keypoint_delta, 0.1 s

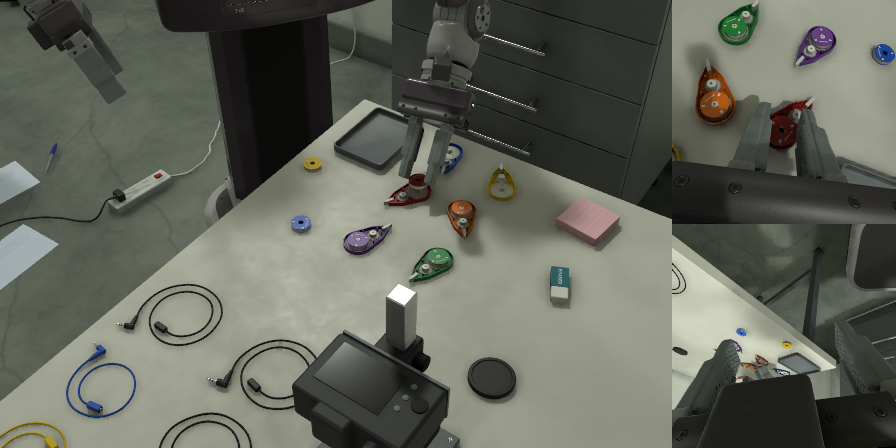R -327 606 940, 43 90 -12, -27 26 93, 94. L 84 740 883, -29 71 -64, -91 1 42, 27. Camera 777, -3 69 73, 100 4 0

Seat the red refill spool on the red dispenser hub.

R500500500500500500500500500 L500501499524501489475501511
